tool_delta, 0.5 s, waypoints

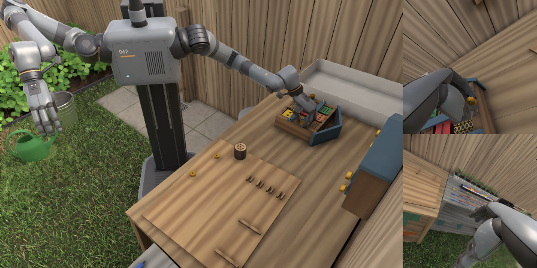R -518 592 729, 1 100 0, 37 -1 -93, 96, tips 17 -13 122, 29 106 123, 6 107 125, -18 107 121. L 401 849 960, -2 100 0, -85 -1 52, 16, tips 17 -30 123, 25 -61 125, 6 -63 124, -13 -41 61. Base. Camera 946, -4 68 73, 100 5 0

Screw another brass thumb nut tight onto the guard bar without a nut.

R499501500t500500500 L501502501499500623485t503473490i499515495m500514494r500499496 B500500500
